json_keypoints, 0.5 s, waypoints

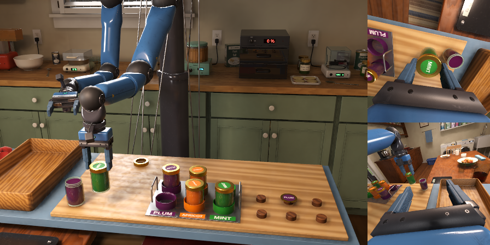R 553 153 245, 55 82 -17, 83 -56 0, 86. L 599 503 163, 0 0 -100, 65 -76 0, 59. Base. Camera 1114 1539 731, -60 -71 -36, -76 65 -2
{"right": {"points": [487.4, 54.5, 265.4, 509.6, 182.2, 245.1, 597.4, 123.0, 245.0]}, "left": {"points": [598.8, 503.5, 283.4, 625.1, 473.5, 163.5, 573.2, 533.5, 163.3]}, "base": [0.0, 0.0, 0.000]}

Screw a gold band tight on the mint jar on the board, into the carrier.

{"right": {"points": [486.8, 54.0, 265.7, 509.0, 181.7, 245.9, 596.9, 122.5, 246.0]}, "left": {"points": [565.8, 475.2, 297.6, 599.6, 462.4, 178.0, 534.7, 488.5, 177.3]}, "base": [-0.3, 0.4, 0.000]}
